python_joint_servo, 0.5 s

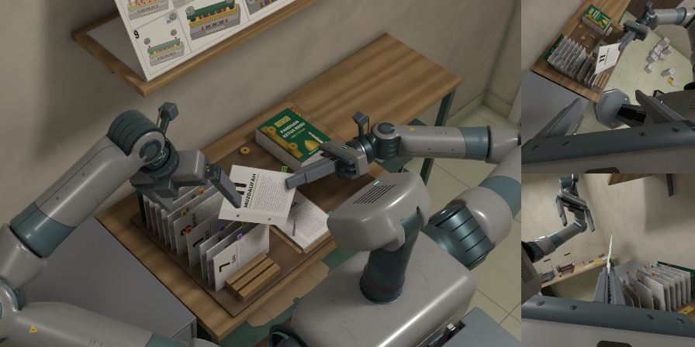R joints 28 77 -43 127 -13 35 -70, 452 -183 254, 17 98 -2, 88 -17 -44, 2. L joints 108 42 -65 121 125 -86 41, 415 85 419, -4 -45 -89, -74 -59 33, 128. Torso joints 732. Base. Camera -319 631 1512, 49 -46 -74, -65 -76 5
right.servo_j([0.488, 1.348, -0.747, 2.220, -0.233, 0.606, -1.218])
right.gripper.move(0.002)
left.servo_j([1.884, 0.736, -1.136, 2.114, 2.189, -1.502, 0.714])
left.gripper.move(0.128)
torso.move(0.732)
base.move(0.000, 0.000, 0.000)

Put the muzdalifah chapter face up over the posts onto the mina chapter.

right.servo_j([-0.031, 1.504, -0.636, 2.219, 0.603, 0.633, -1.793])
right.gripper.move(0.000)
left.servo_j([1.885, 0.735, -1.137, 2.111, 2.189, -1.503, 0.713])
